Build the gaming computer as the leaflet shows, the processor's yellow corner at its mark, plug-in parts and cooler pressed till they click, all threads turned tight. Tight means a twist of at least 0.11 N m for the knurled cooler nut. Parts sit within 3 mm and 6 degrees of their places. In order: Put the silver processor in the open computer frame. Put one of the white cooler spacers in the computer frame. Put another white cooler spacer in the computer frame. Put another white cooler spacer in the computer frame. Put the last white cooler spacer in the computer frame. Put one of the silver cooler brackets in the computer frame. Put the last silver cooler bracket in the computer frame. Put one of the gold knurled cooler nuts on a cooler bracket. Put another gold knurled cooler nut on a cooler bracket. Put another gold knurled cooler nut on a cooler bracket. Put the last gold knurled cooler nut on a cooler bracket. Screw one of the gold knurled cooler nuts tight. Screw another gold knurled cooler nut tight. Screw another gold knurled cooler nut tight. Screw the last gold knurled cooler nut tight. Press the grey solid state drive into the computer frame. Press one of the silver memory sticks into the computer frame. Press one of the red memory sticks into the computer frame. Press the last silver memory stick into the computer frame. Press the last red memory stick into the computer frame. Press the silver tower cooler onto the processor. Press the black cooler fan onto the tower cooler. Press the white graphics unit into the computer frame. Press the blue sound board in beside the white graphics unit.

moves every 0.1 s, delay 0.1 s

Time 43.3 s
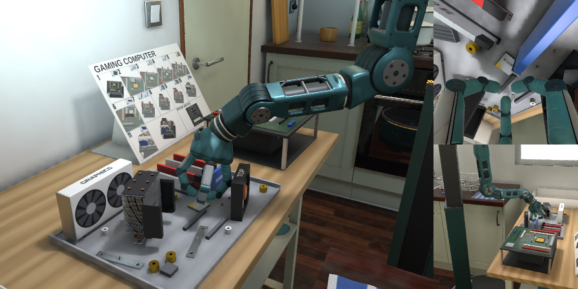C524 R488611425476594476585509449022t500481636i517510636m483510636e581542439

R497518501
R495511504
R494504505i500500501
R495502504
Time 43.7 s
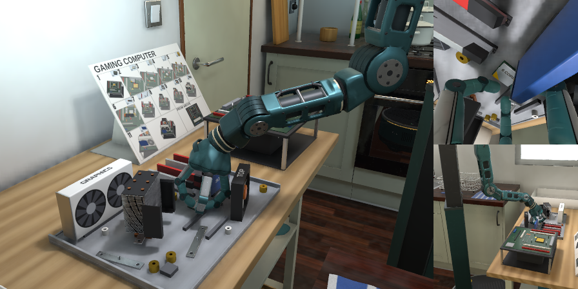C524 R487617426476594476585509449021t500481636i515509634m483510636e578542438

Ri502501503
Ri503501504
Ri503502504
hold
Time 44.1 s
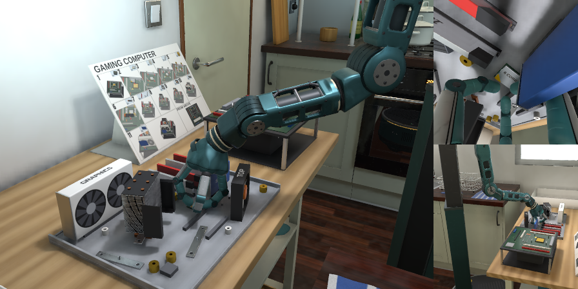C524 R486617426476594476585509449021t500480636i515509634m483510636e576542438

R500500499i504502504
R501490498i504502504
R502481498i504502504
R502483498i501501501
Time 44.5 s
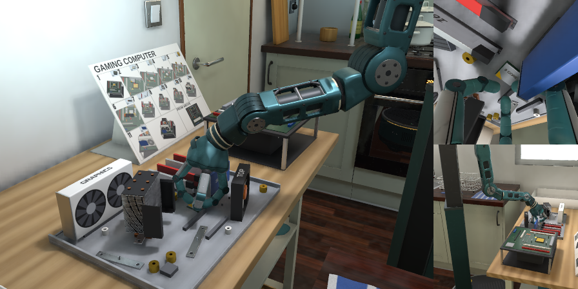C524 R486614426476594476585509449023t500480636i518510638m483510636e577542438

R502493499i499499498
hold
hold
hold
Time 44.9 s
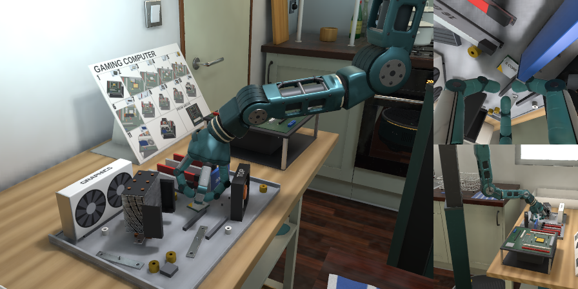C524 R487611426476594476585509449023t500480636i517510637m483510636e579542438

hold
R500498503503502496500t500494500i505503499m495503500
R500496506507504492500t500488501i510506500m490506501
R499495507511507487500t500489501m490506501
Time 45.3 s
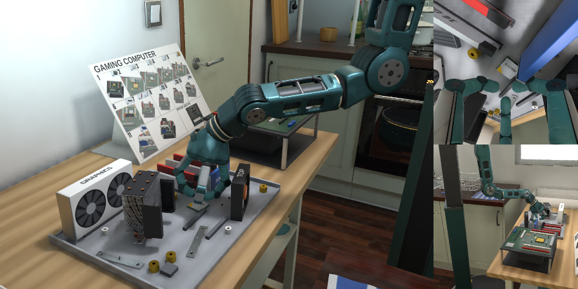C524 R487611427479595479585507447028t500477636i519511636m481511636e578542438

R499496508513509484500t500494500
R499495508513508486500
R500496507510506489500
R501497505506503494500
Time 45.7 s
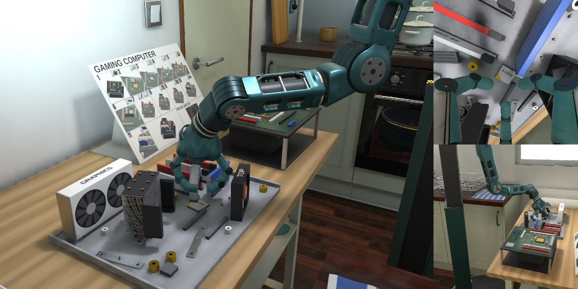C524 R487609431496600497579501439046t500469637i527516637m472516637e568540436

R501498502502501498500
hold
hold
R499514500
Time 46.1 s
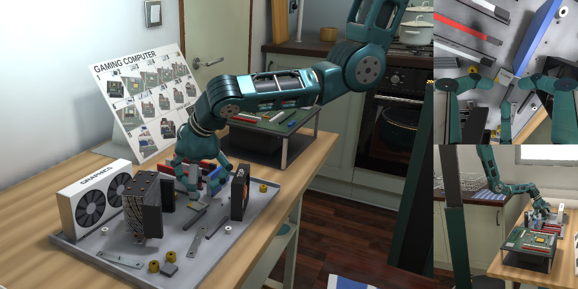C524 R488609432500600500578500437047t500469637i527516637m472516637e565540435

R499526499
R500527499
R500519500
R501510500
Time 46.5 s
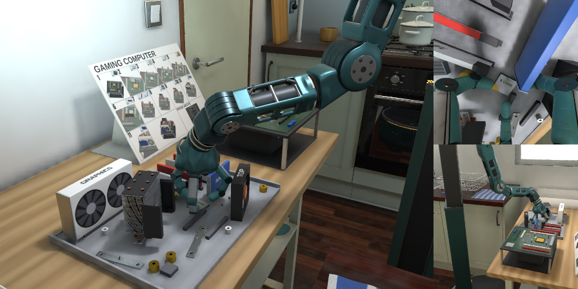C524 R487618431500600500578500437047t500469637i527516637m472516637e562539434

hold
hold
Rt500501500i497498500m502499501
Rt500504500i495497500m504498501
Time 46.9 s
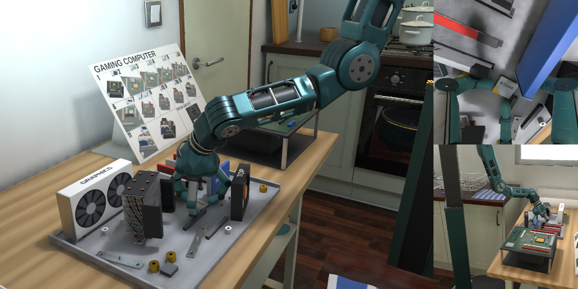C524 R487619431499600499578500437046t500469637i527516637m473515636e562539434

hold
Rt500505500i495497500m504498501
Rt500504500i495497500m504498501
Rt500500499i498499499m501499500
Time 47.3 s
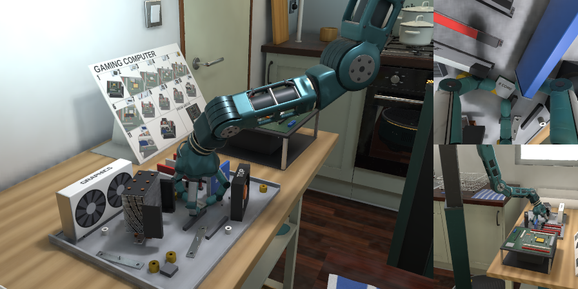C524 R487619431499600499578500437037t500473637i523513637m477513637e562539434

R502502501t500502498i496497497m504498498
Ri495497496m505497497
hold
hold
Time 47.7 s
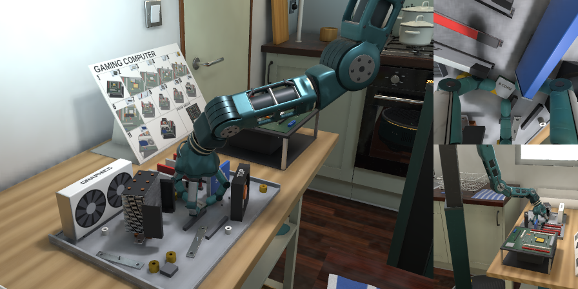C524 R487619431500600499578500437037t500472636i523513637m477513637e562539434

R502487502501502500500
R502471506501504500500
R500454515501508503500m505497497
R501447526501513505500
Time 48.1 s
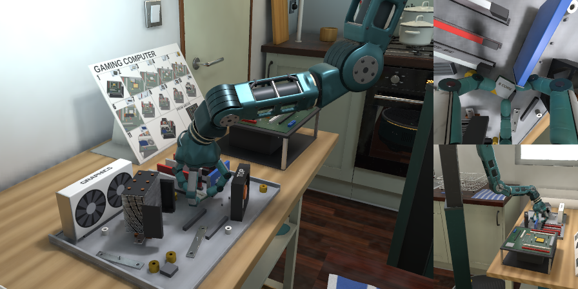C524 R487611433499600500575501434037t500472636i523513637m477513637e564539435

R504445535501520506500
R508449539500526507500
R511462540500533509500
R512475539500538510500
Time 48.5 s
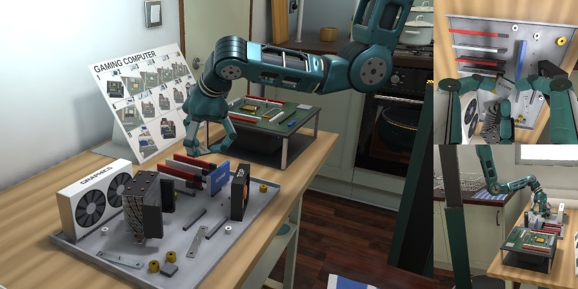C524 R489589447489599502551508414037t500472636i523513637m477513637e569541437

R512488535500540511500
R510497531499540512500
R506503528498539512500
R504505526497539513500
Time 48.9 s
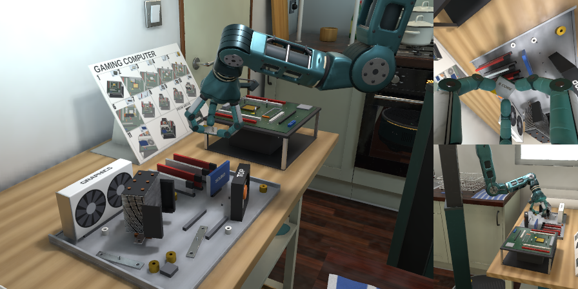C524 R494585462476596511495510401037t500472636i523513637m477513637e572541439

R502505525496538514500
R501505525496538515500
R501504526494538515500
R500503526493537516500
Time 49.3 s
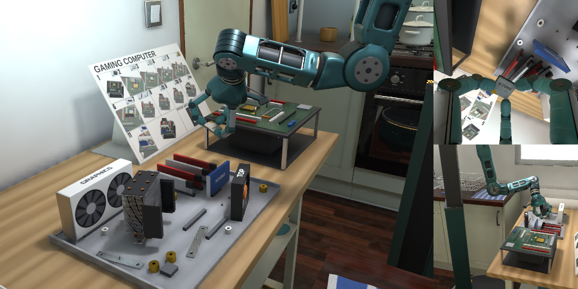C524 R494587472465591522443497418037t500472636i523513637m477513637e570541440

R500501526492537517500
R500499526491536517500
R500497526490535517500
R500495526489534518500
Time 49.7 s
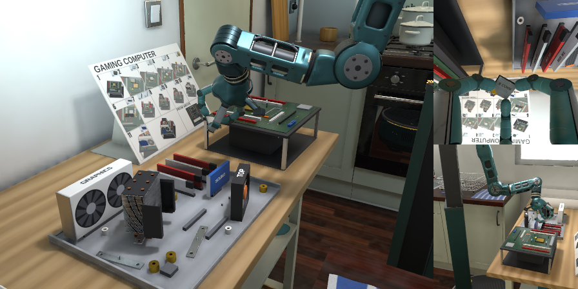C524 R494587484457585532413471460037t500472636i523513637m477513637e568540443

R500493526487534518500
R500492526486534518500
R499491528485534517500
R498491529484534516500
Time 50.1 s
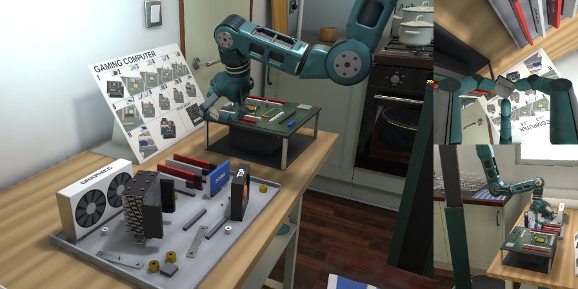C524 R494584495453579539417445512037t500472636i523513637m477513637e566540447

R496492531483534515500
R496494533482534514500
R495496536482534513500
R494498537482534511500
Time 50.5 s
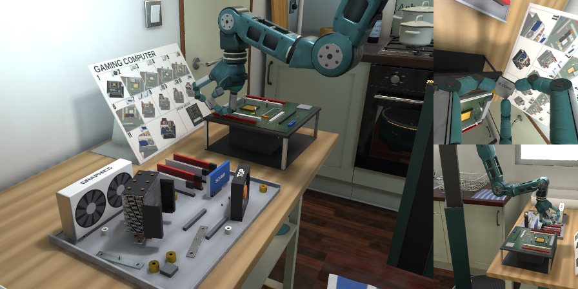C524 R493581508456580542449440561037t500472636i523513637m477513637e562537455

R495500539481535509500
R499501540480535507500
R506502538479535504500
R515502535479534500500
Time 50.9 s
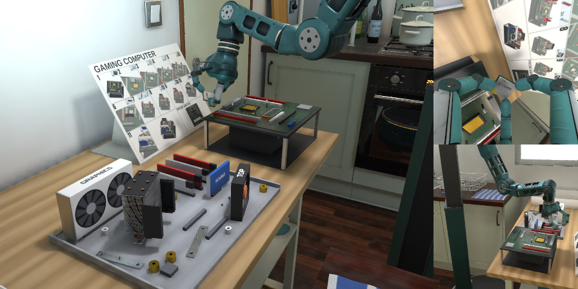C524 R492582525467586538495458591037t500472636i523513637m477513637e556532468

R531500528478533496500
R546499520477530493500
R556503507478524490500
R557509496480518489500
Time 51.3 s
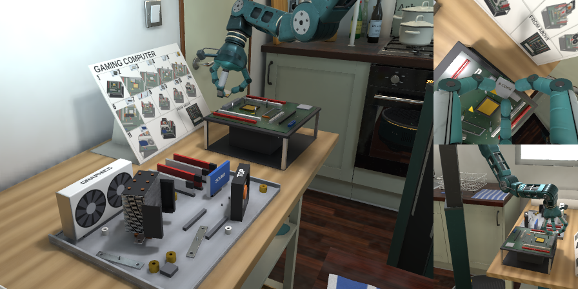C524 R507582534487597519537487592037t500472636i523513637m477513637e555524483

R545517490485513491500
R528520490491509494500
R513514493496504497500
R503505498
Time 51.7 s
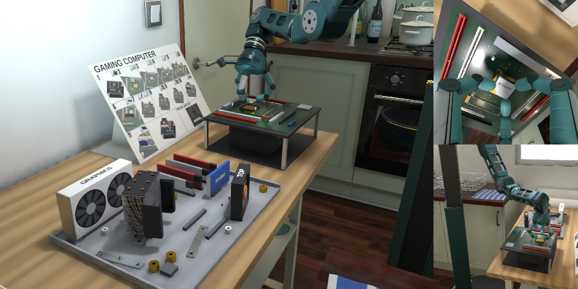C524 R524589530500600501551500586037t500472636i523513637m477513637e561524486

hold
hold
R500500500500500500500
hold
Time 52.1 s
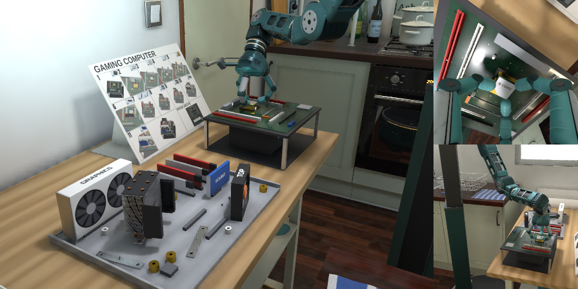C524 R524590530500600500551500586037t500472636i523513637m477513637e562524486

R500502500
R500505500500501500500
R500506500m505497496
R500504500
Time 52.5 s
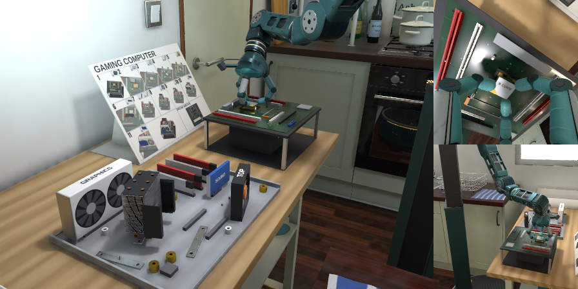C524 R524591530500600500552500585037t500472636i523513637m477513637e562524486

hold
hold
R500502501500499500500
R499504501500498500500
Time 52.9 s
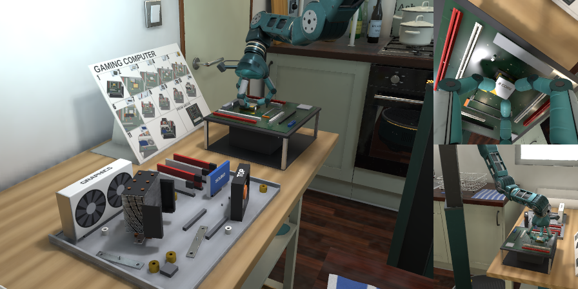C524 R524592530500600500552500585037t500472636i523513637m477513636e562524486

R499504501
R500503502
hold
hold
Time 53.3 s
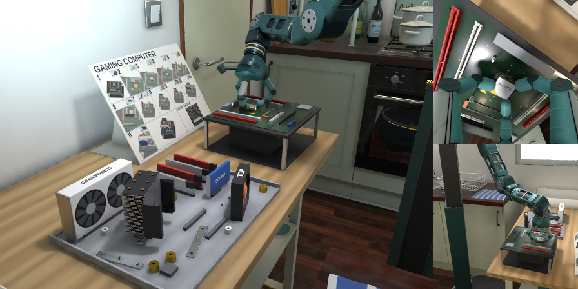C524 R524593530501600500551499586037t500472636i523513637m477513635e561524487

hold
Rt500501500i497499499m503498499
Rt500499500i499500500m501500500
Ri501501500m499501500
Rt500498500i502501500m498501500
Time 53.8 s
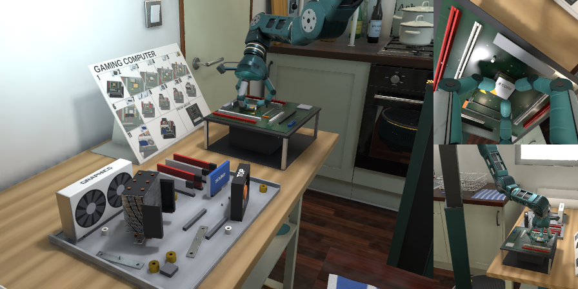C524 R524593530501600500552499586037t500472636i523513637m477513635e561524487

Rt500497500i503502500m497502500
Rt500497500i503502500m496502501
Ri503502500m496502501
Ri503502500
